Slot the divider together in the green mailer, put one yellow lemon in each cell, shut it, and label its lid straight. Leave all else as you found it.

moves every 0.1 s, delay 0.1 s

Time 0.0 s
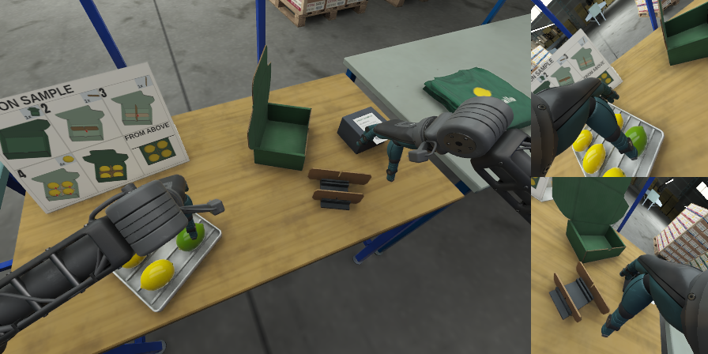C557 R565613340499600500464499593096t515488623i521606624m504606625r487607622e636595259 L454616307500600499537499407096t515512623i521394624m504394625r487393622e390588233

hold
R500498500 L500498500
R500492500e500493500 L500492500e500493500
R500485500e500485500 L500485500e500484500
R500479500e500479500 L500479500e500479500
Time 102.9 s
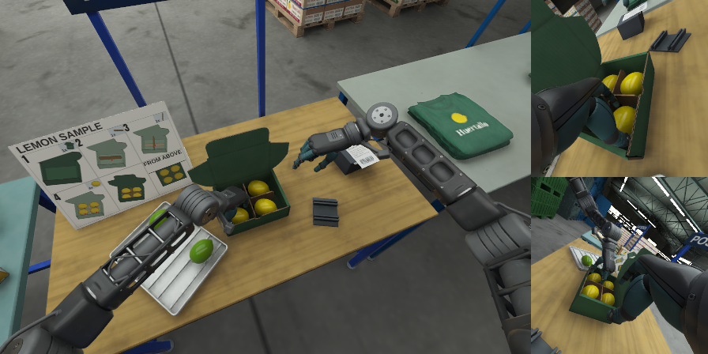C557 R525634349458590493412457480041t515508625i515585626m506543575r490540566e610607284 L476666328501600494448495415043t515493624i515415625m506455563r490458556e408609238

R496488503510492507500 L495458495505506498500t500499500m500501503r500501503
R496485504513491509500 L486458496513516497500t500498500m500501506r500501505
R495483505515490510500 L477463497519523496500r500501505
R495483505516488511500 L473465498521526495500m500500506r500501505
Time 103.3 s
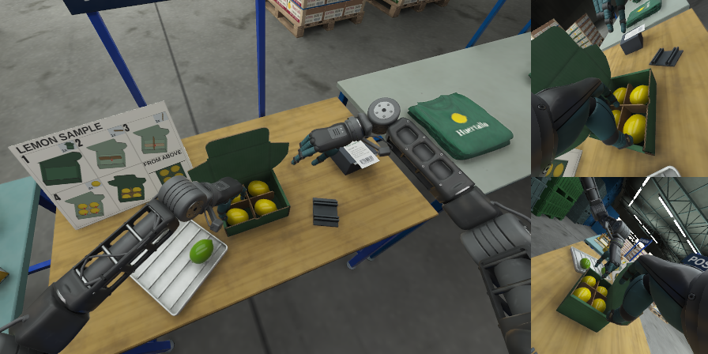C557 R523629351447585503421452463041t515508625i515585626m506543575r490540566e607608285 L472648327504600507435508425042t515493624i515415625m506456567r490459560e398604233

R495482507516488511500 L473467499522526494500t500499500m500500506r500501505
R494481508516489511500 L473467500523526494500
R493484513514490510500 L472469500523527495500
R490489522511493507500e476492519 L472469500522527495500m500500501
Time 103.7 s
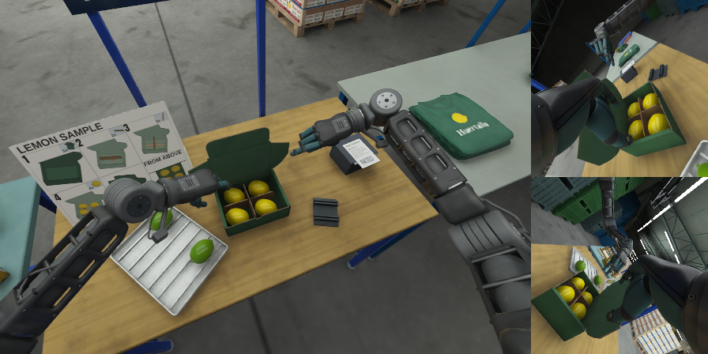C557 R520620355433573512437452439041t515508625i515585626m506543575r490540566e601609289 L461633327520592535414534462041t515492624i515415625m506456573r490460566e390604223

R486494529507496504500e471488523 L472469504522526495500
R485500530 L471470510522525495500
R485507524 L474478520517520496500
R484513513 L480491535509511498500
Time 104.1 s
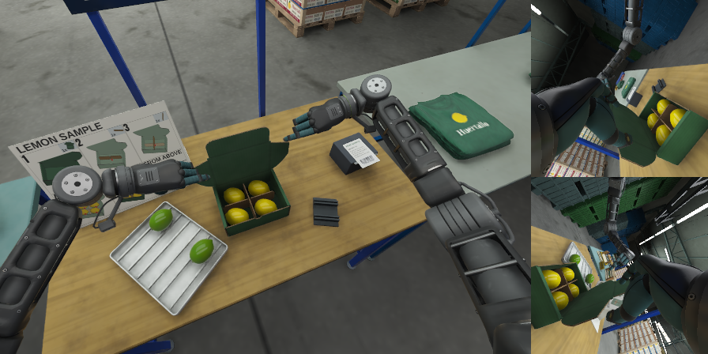C557 R514618365428568513444454431041t515508625i515585626m506543575r490540566e591605296 L451621330540577549411545503041t515492624i515415625m506456574r490460566e392606224

R484517505 L492505540503504500500
R486518500 L507518531
R489516498 L515524519
R492512497 L514522511
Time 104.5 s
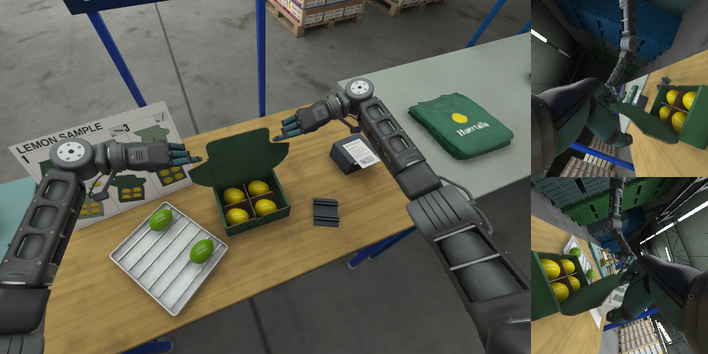C557 R507625368428568513444454431041t515508625i515585626m506543575r490540566e583605298 L447621344548572551413546516041t515492624i515415625m506456574r490460566e403602239

R495506499 L509514506
R497502500 L504506503
hold
hold
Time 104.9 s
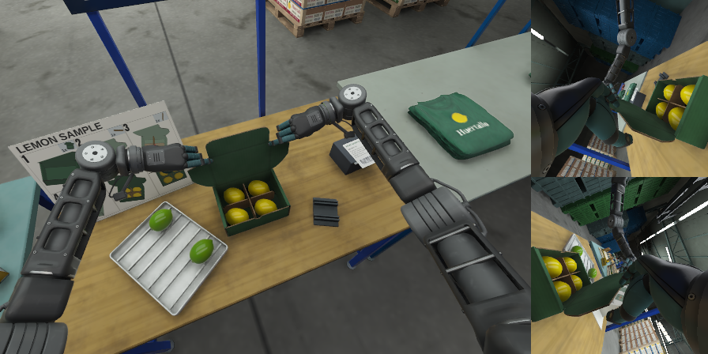C557 R505628368428568513444454431041t515508625i515585626m506543575r490540566e581606298 L451628347547572551412546516041t515492624i515415625m506456574r490460566e408604242

hold
R495499507484511491500 L499499507486487496500e494497498
R490499513470521484500 L498498513474475492500e491495497
R492498510473519487500 L497498510476478493500
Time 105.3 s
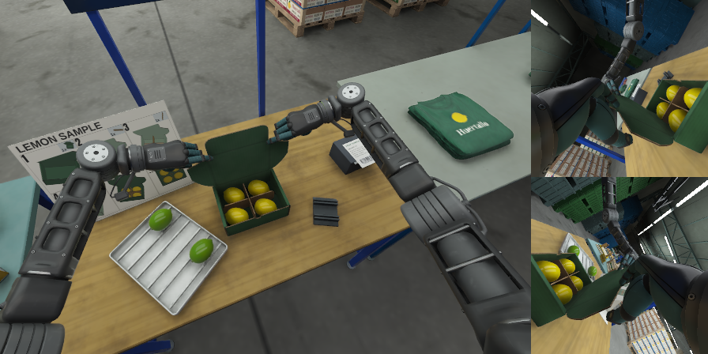C557 R504628369436576509433450446041t515508625i515585626m506543575r490540566e581605299 L451628349543577546413550498041t515492624i515415625m506456574r490460566e407603242

R497499503481513492500 L499499503482486494500
R500501499481511495500t501501500 L502500499482488492500
R499501498479513496500t501503500i499497500m500500499 L502500499481487489500
R498502497477514498500t502508500i499492500m500500497r500500498 L503501499481487486500t502499500
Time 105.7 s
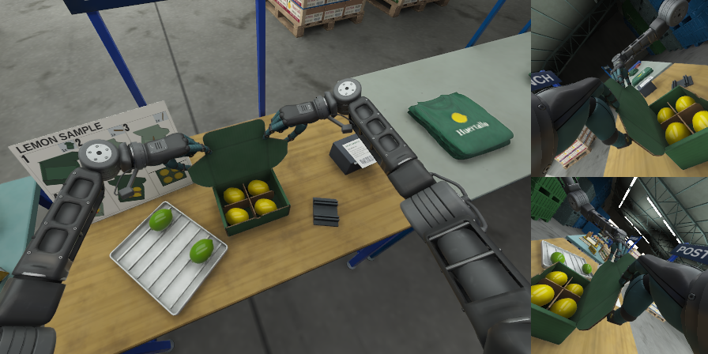C557 R503628370447585492417447482041t513508624i516585626m506543574r490540566e581604299 L451628350544585529426553459041t513492624i515415625m506456574r490460566e405602240

R498504495476514501500t503513499i500487499r500500497 L505503497483487483500t503499501
R498506493478514508500t503511499i500490499m500500497r500500497e512515488 L506505495489487480500t504499501
R498506490483513515500t503505500i500498500m500500497r500500497e516523482 L507507493496487477500
R499507488488512519500t502500500i499505500m500500497r500500497 L507509492502487477500t505499500
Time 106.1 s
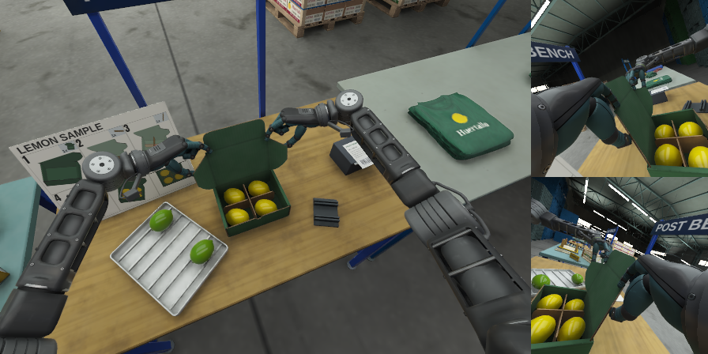C557 R502629368439577479421441513028t513516624i516573625m506543571r490540563e584607297 L453628349560577524448560439040t513492625i516416626m506456574r490460566e404606237

R498508488492512521500t502495501i499509500m500500504r500500503 L507510491507487478500i499498500e510540471
R498509488496511522500t503490501i499509500 L507510491511489480500
R499509488499509522500t504490500i499509500r500500504 L507509491514490483500t503501500i499498500
R500506491501510520500t504492500i499509500 L504507493513489486500i499499500
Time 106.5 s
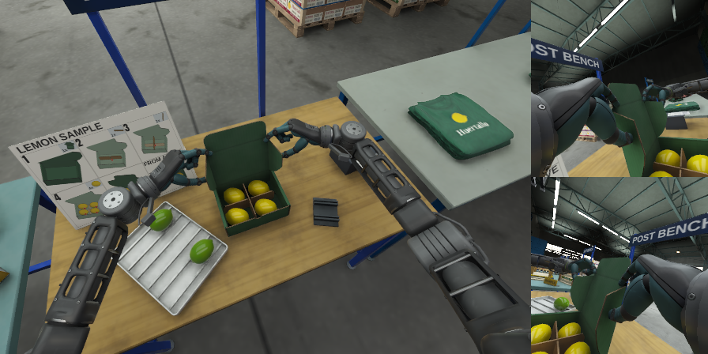C557 R501631363414549485449420532039t513509624i515582625m506543574r490540566e588623283 L457631345575549545483580443040t516491624i515414626m506456574r490460566e411626223

R501504495501513517500t504495500i499507500 L501505495511487488500
R504503497499517518500 L498503495511482486500t501501500i500501500
R506503498495521519500t503499500 L495504494509478482500
R507505500489521515500t502501500 L493506495501479481500i501501500
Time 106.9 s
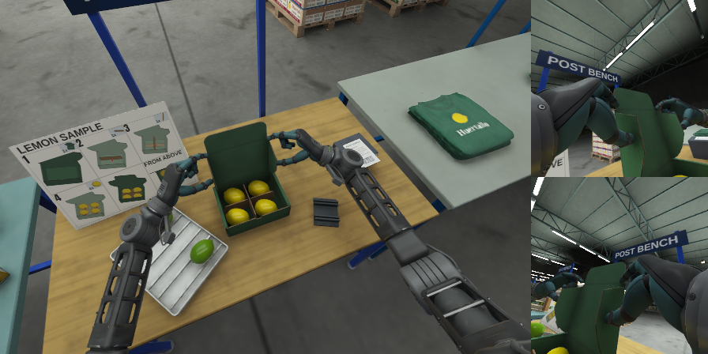C557 R503632362403525506480412543048t515503624i515588625m506543574r490540566e584636268 L456631344569524568514588455042t517492624i514414626m506456574r490460566e428639213

R504505502482516508500t502503500i500498500 L493506499492483482500t499500500e528514481
R500504507475509501500t502503500i500497500e514503486 L494504506482491484500t499500500e490502487
R497503510471503495500t502504500 L497503510475498485500t499499500e454488497
R496503510473499492500 L497502510474502489500t499499500e433473507
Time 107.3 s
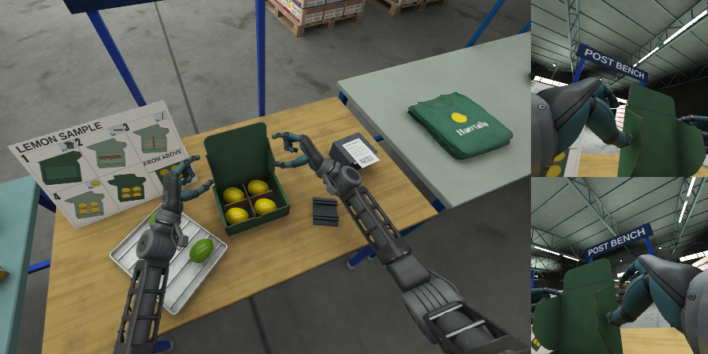C557 R504634365404524514492428569045t515505624i515586625m506543574r490540566e586639261 L453633345563524573539572443042t516492624i515415626m506456574r490460566e432642208

R498503508477497491500t502503501 L499502509477504491500
R498503506481494491500t502503501 L500503508480506493500
R496501505489488491500t502503500 L500503507485513500500
R493499503498481490500 L503500506492519507500t503499500
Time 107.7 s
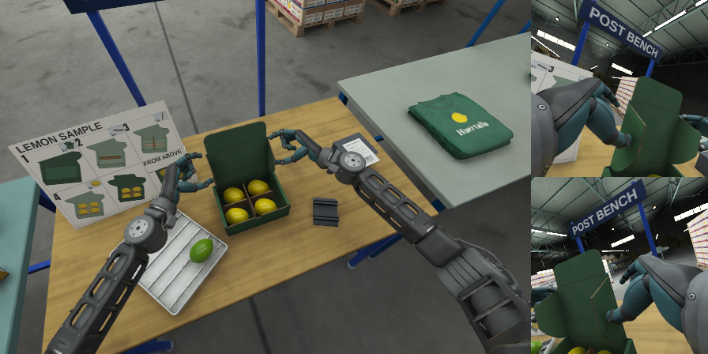C557 R502636367409541493473456586042t516508625i515586625m506543574r490540566e603622276 L454635348574540554536544418041t514492624i515415626m506456574r490460566e399620218

R491497498508478490500t501502500 L508497504499522513500e493474523
R492495495513480492500 L512497502504521515500
R496497495509488496500 L509499500504512510500
L503500499502504504500t502500500
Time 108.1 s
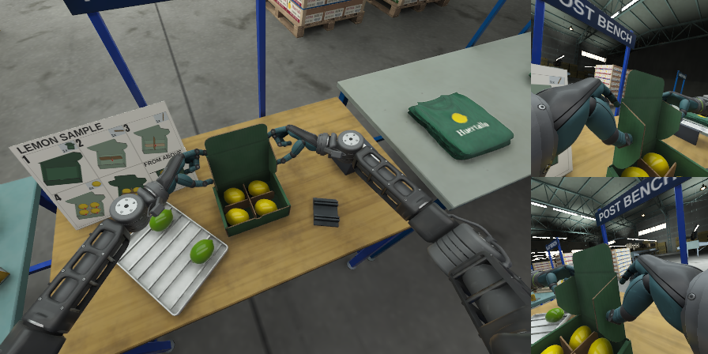C557 R499635365418552476448451570041t515509625i515586625m506543574r490540566e598618283 L457635348577552535506549413041t515492624i515415626m506456574r490460566e398613224

hold
R499501500500500500500t501501500
hold
R499500500
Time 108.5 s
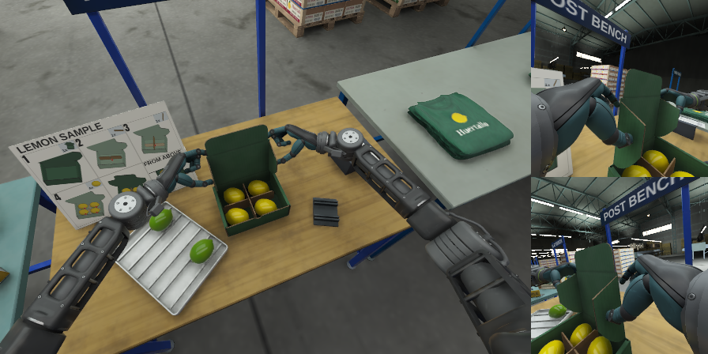C557 R499635365419553475446450568041t516508625i515586625m506543574r490540566e596618284 L457635348577554535504550414041t515492624i515415626m506456574r490460566e398613225

R499499497503499500500 L502500499503501501500
R498498489516493501500 L508499493513505509500
R498497481527487503500 L514500486522509516500
R499501476528486503500 L515504482523511517500
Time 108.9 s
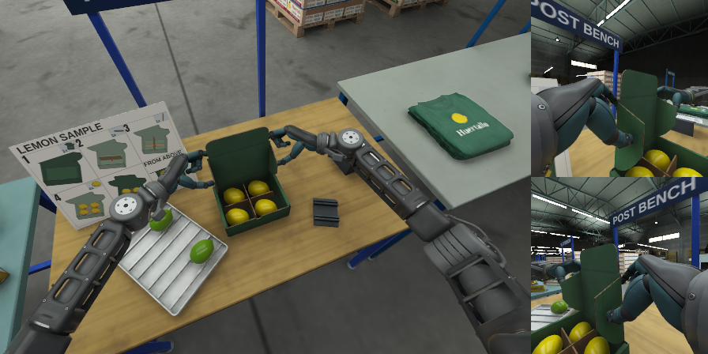C557 R499635362420556478443440555041t515509625i515586625m506543574r490540566e596619283 L459634346574556538495561421041t516492624i515415626m506456574r490460566e400616224

R501506476525488502500t501501499e502508492 L515507481520510515500
R504510476522490503500 L513511480519510512500
R506514477521490505500 L512515479519510510500t502500501e514518488
R506517477520489507500t501499500 L511519479520510508500e516517490
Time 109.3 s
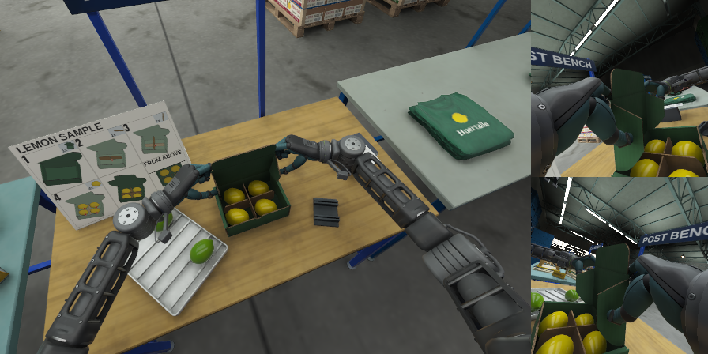C557 R501637352420559487440423519040t515510624i515586625m506543574r490540566e596623279 L464637338568558545469578446040t516491624i515415626m506456574r490460566e405624219

R506518480518489508500 L508519481519510507500
R505518484516490507500t502499501 L507519484517510507500t501501500
R504517488515491505500 L506518488514509507500t501501500
R503516491513492503500 L505517491510507507500t501502500
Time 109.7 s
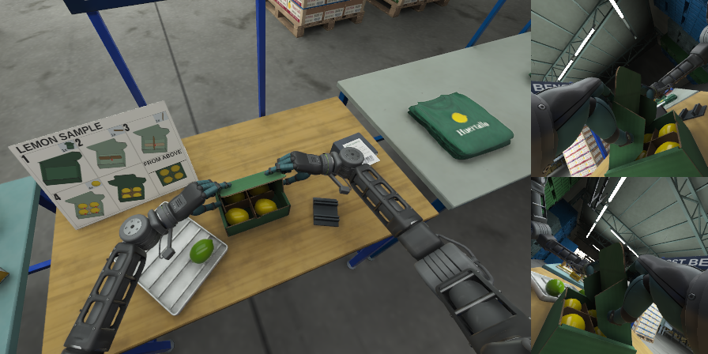C557 R503644345416553490448415489041t514508624i515586625m506543574r490540566e593627276 L467644331569553550454585474040t517491625i515415626m506456574r490460566e411630216

R503513494510494501500 L503514494507506507500
R501509495507496499500t502500500 L502510496504504506500
R500507497504498499500t503500500 L501506498502502504500
R500504499502499499500 L501504499501501502500t501501499
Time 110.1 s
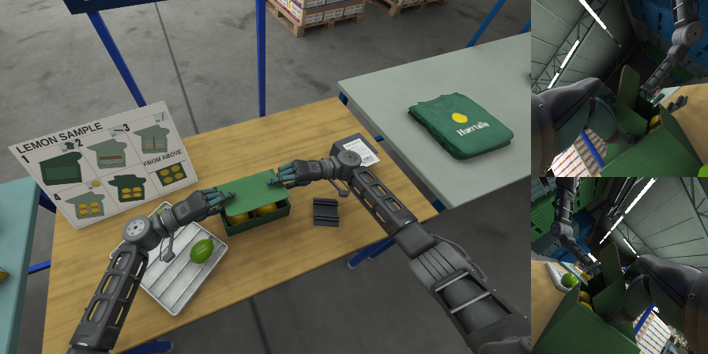C557 R504649342416554491450418472042t515508624i515586625m506543574r490540566e590628277 L468650328567555550444582486041t517492625i515415626m506456574r490460566e413631216

R500502499
Rt503499501 Lt500501499
Lt500501500
L501500499501501499500
R500502499501499500500t503499500 L502499499505503497500
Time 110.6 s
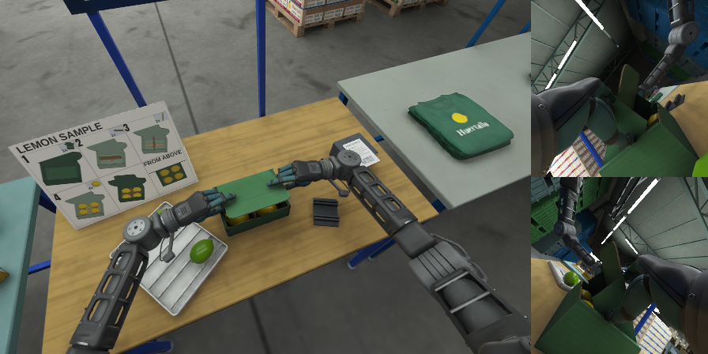C557 R504650342417554491450418471041t515509625i515586625m506543574r490540566e590628277 L468650328567555550443581486041t517492624i515415626m506456574r490460566e413631217

R500502500502498500500 L504499498508504496500
R500502500502499500500t503498500 L504500499506503497500t501499500
R500502499502499500500 L502501499503502500500
R500502498504498500500t502496500 L500501499501501506500t501498501
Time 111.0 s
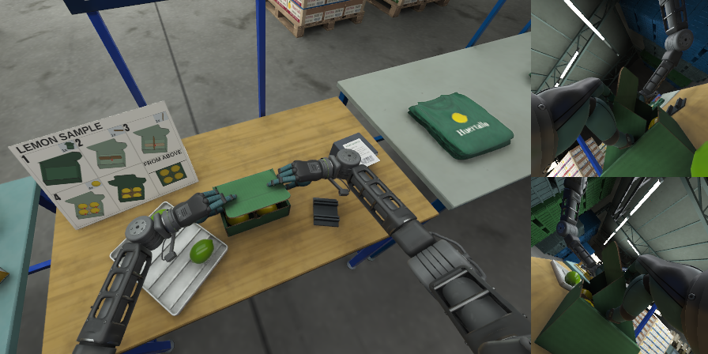C557 R504650342417555491450419468039t516510625i515586625m506543574r490540566e589627278 L469650328571548551446584496043t517493624i515415626m506456574r490460566e416632219

R501503497508496500500 L500501498501501510500t501498501
R502504495512494500500i501499500 L501502496505503511500t501498501
R502505494515492500500t500494499 L502503495510506512500t501498500
R503506492518491499500 L503504494513508513500t498496500i501505500e493492506
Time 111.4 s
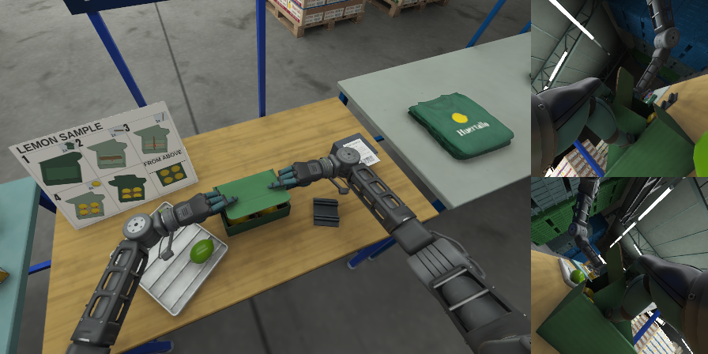C557 R505651341417556494453425454038t518512625i514586625m506543574r490540566e589626279 L469651327566555552435576502041t518491625i515415626m506456574r490460566e413630219

R503505492518492497500t499491499 L503503493511507514500t497495500i501508500m500500498r500500498
R505501495508499493500i502500500 L500499494501501510500t497494500i501508500m500500497r500500497
R506495499497506488500t500490500i502500500e522494496 L497493496489494506500t498493499m500500497
R506485503491513481500i502500500e530487498 L493483500481487508500i500503500m500500497r500500497
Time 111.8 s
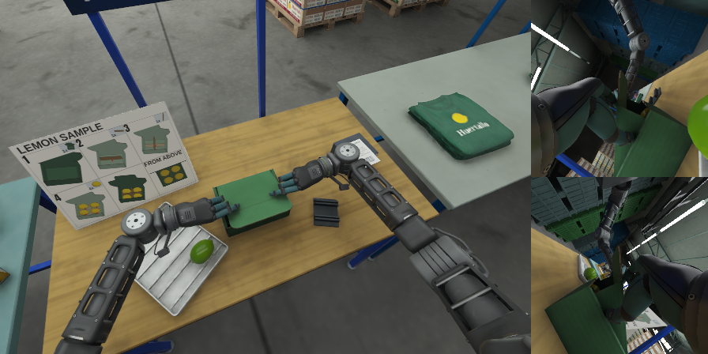C557 R506651339422562499451437440042t516508624i515586625m506543574r490540566e594625279 L469651325558562553423563511033t516487625i515420626m506456572r490460564e407626218

R503474508490517477500t499500500e531479503 L491473505477483511500t499506500i499493500m500500503r500500503e461463503
R499468515488518475500t499504501i500499500 L491467512474482510500i499492500e465452515
R495467519485518476500t498505501i499500500 L491467516472482507500e477450526
R492470522485517480500 L492470521474484504500t500503500
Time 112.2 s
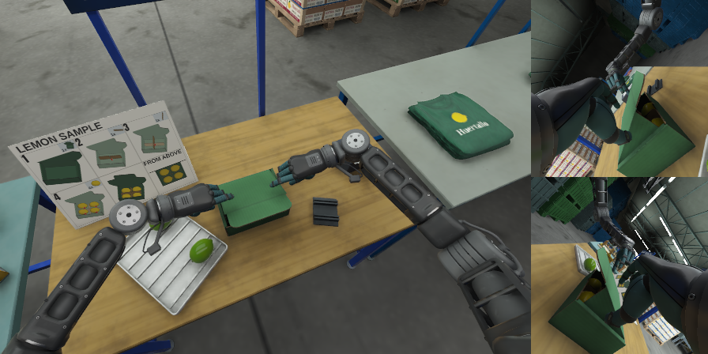C557 R508642344448585502419452465043t516506624i516585625m506543574r490540566e603614284 L465641327536585538417548471039t515490625i515416626m506456574r490460566e393608224

R490474525487515485500 L491474525479485502500
R492482520491510491500 L494482520487489501500
R496492509496505496500 L497492509
R500500500499501499500 L500500500
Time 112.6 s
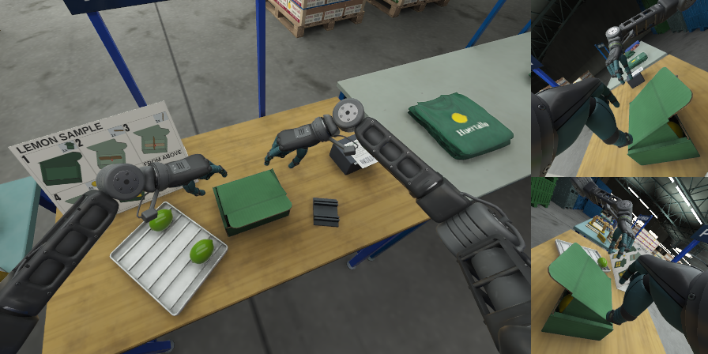C557 R505632353466594496407466488041t515508625i515585625m506543574r490540566e598608291 L461632335527594520423534446041t515492625i515415626m506456574r490460566e394599232

hold
Rt500498500i500502500 Lt500499500
R502501502498502501500t500486500i500514500 L503500499500498499500t500496500i500504500
R505505502494504501500t500480498i500517499 L509500494501495498500t501485499i502514499m500500498r500500498
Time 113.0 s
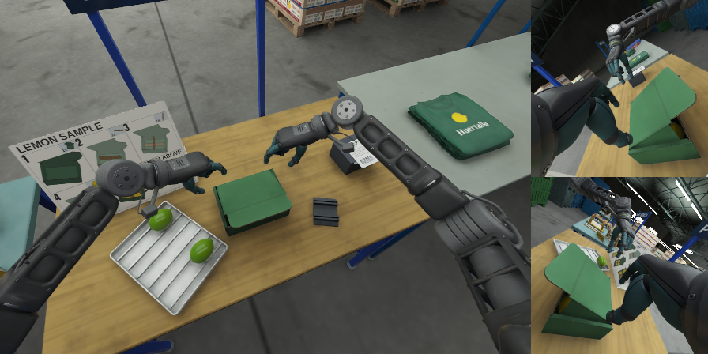C557 R505633352466594495407466488043t515507625i515587625m506543574r490540566e598608291 L461632335528594520424534445040t515491624i515415626m506456574r490460566e394599232

R508508503489507502500i500516498 L517499488503490498500t500493500i501506500m500500499r500500499
R510509505486510503500 L523498484504485497500t500503500i500497500m500500501r500500501
R511510505485510503500 L527498482505484496500r500500501
R511509504487509503500 L528498481505485495500m500500501
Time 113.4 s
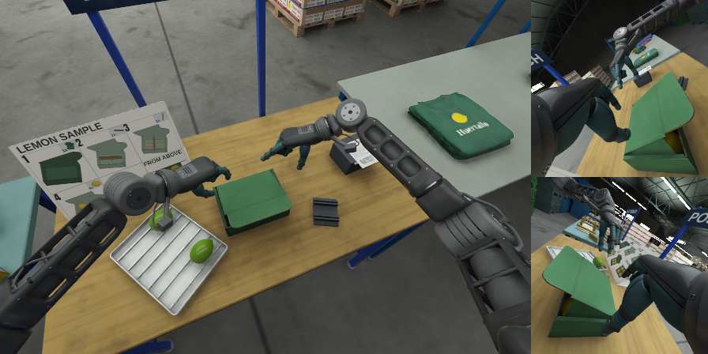C557 R508635354463592485407463502071t515489623i515606624m506543574r490540566e599609290 L468632331527592527433538436029t515484624i516422626m506456573r490460565e391599228

R509507504489508503500 L528498482504485495500
R508507504490507502500 L526497484504485495500
R508508504489507502500 L527498484505484495500
R509509504488508503500 L530499483506481495500
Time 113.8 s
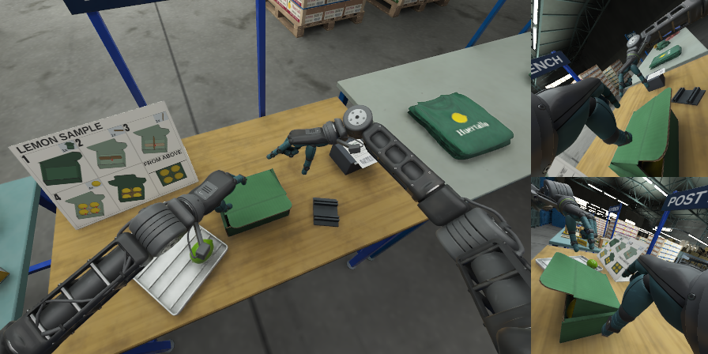C557 R512639355456586473411461522072t515488623i515606624m506543574r490540566e599611288 L481630323525588541454548425037t515489624i515418625m506456574r490460566e396614221

R510510504486510503500 L534500482507478495500
R511513504484511503500 L536504485508475494500
R512515505483512503500 L537508489508473494500
R511517505482513504500 L536512493508473494500e575538483
